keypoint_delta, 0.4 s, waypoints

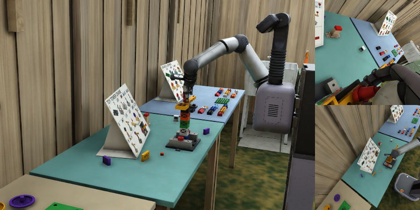R 158 416 1765, 0 100 -1, 8 1 100, 20, tips 7 23 104, 20 55 105, 5 55 105, -9 36 47. Base. Camera 651, 1 25 97, 100 -4 0

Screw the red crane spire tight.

R500499499495500518505499484t512527490i498486495m500489495r500500500 B500500500
